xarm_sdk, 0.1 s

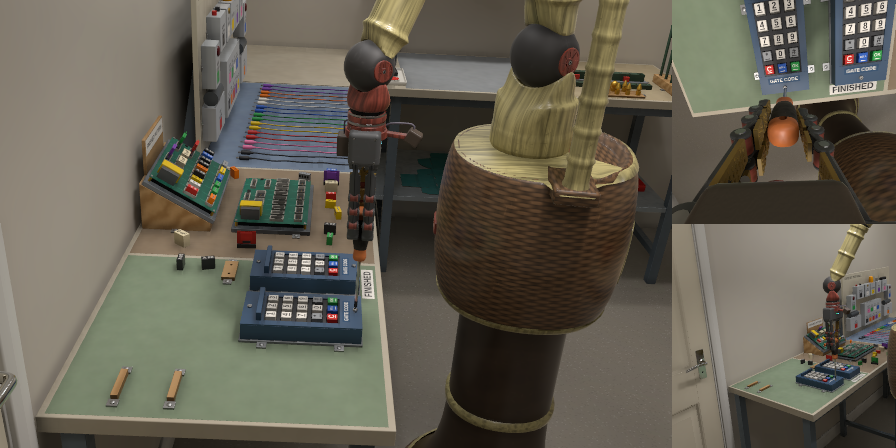R 345 284 222, -2 2 -100, 2 -100 -2, 31. Base. Camera 284 1449 797, 8 -89 -44, -99 -11 5
arm.set_servo_cartesian([344.9, 283.6, 222.0, -178.6, 1.0, 1.2])
arm.set_gripper_position(201)
base.move(0.0, 0.0, 0.0)

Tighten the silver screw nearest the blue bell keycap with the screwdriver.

arm.set_servo_cartesian([344.5, 284.4, 222.4, -178.7, 1.0, 32.2])
arm.set_gripper_position(141)
base.move(0.0, -0.1, 0.0)
